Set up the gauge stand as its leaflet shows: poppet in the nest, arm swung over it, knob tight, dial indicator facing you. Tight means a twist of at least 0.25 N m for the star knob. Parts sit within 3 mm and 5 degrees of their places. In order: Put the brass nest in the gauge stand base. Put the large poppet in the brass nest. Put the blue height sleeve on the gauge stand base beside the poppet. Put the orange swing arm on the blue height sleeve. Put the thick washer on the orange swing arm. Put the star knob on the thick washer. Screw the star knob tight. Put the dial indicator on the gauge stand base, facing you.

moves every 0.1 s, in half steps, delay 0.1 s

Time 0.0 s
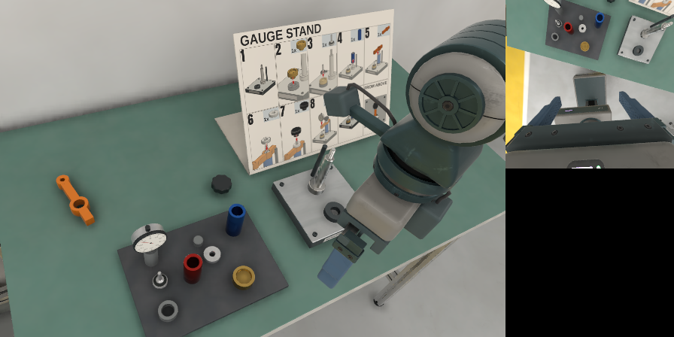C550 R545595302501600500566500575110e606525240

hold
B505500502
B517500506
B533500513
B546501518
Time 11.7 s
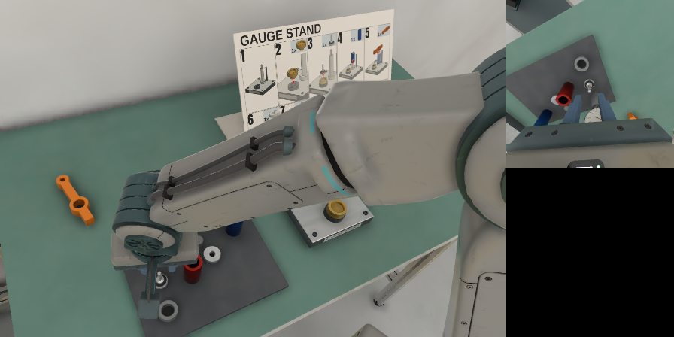C550 R486651316496599517402500480026e550534289

R499544506500490500500
R498544501
R500538500
R502530499
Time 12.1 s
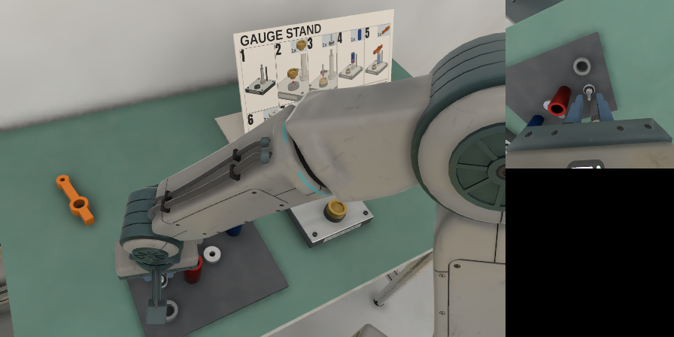C550 R485660317496599516403500475024e545537293

R502516499
R500506500
hold
R500500500500500500476
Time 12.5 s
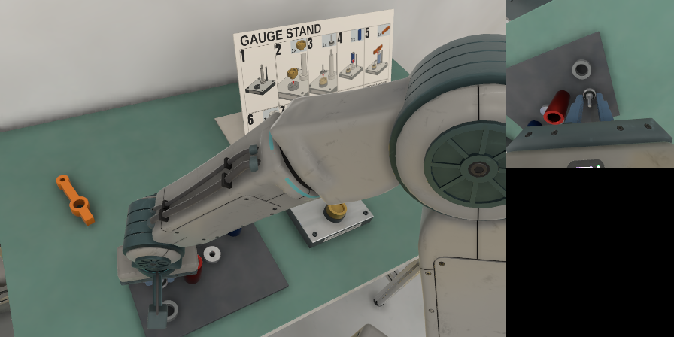C550 R485662316496599517403500475024e543538294

hold
hold
hold
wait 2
R501474502500502500500
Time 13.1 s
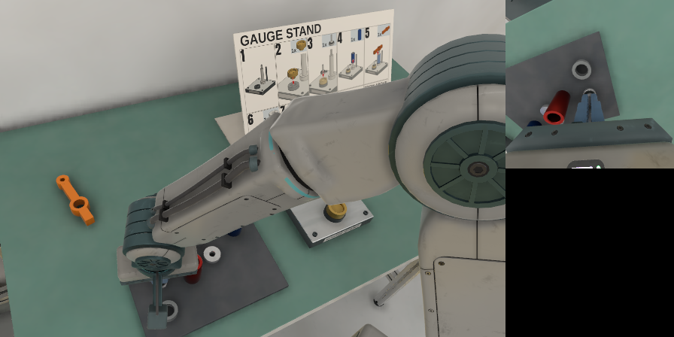C550 R485662316496599517403500475004e543538294

R503444500500504500500
R514418502500508500500
R530410508500512500500
R559426519500514500500
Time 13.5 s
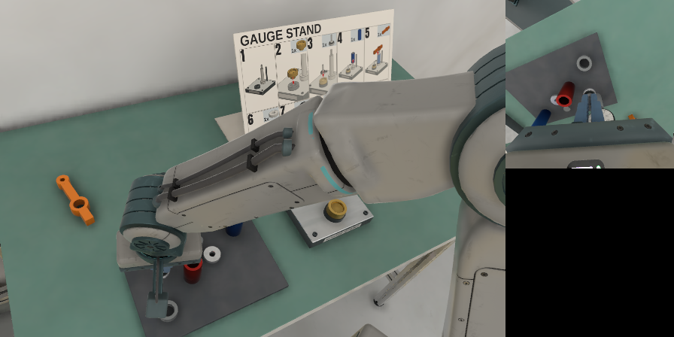C550 R488647317496598517402500481004e554532287

R585454532499516498500
R599480542499518498500
R603494546500520500500
R602502549500520500500
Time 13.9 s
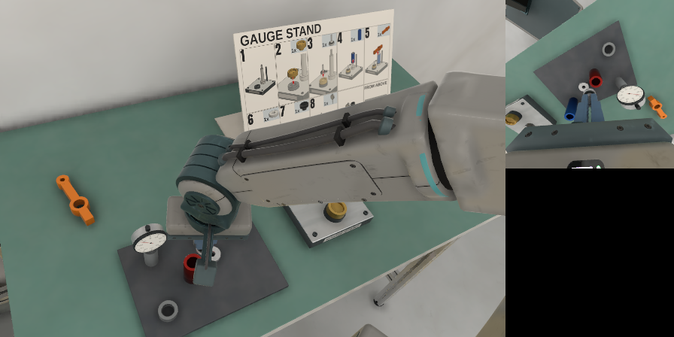C550 R506641324499599517400500492004e563528280

R602508552502520499500
R600510553502520499500
R600510553499520498500
R600512553499518498500
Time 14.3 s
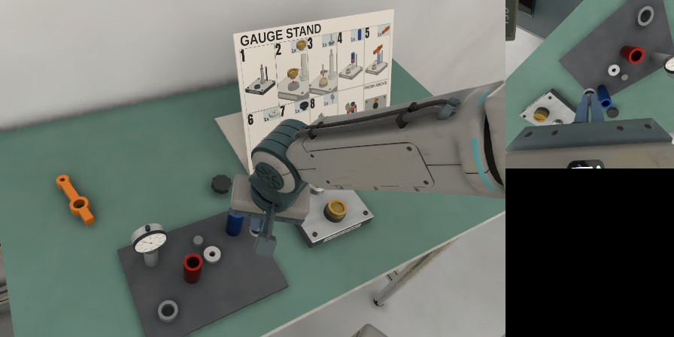C550 R530643337501599517400500510004e571526276

R599514554502516499500
R599514554502516499500
R600514553502514499500
R596516554502510499500
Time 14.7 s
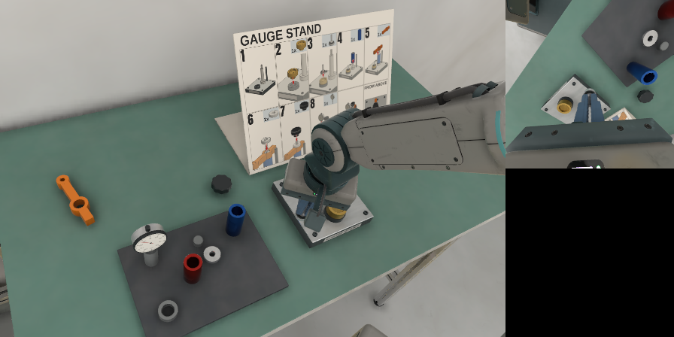C550 R552646348503599517402500521004e574527280

R588516547500506500500
R569514537
R546512526
R524508512
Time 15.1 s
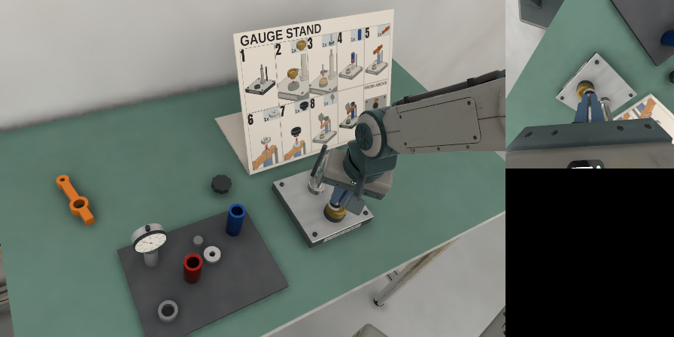C550 R567649357503599516403499524004e577528287

R508506504
hold
hold
hold
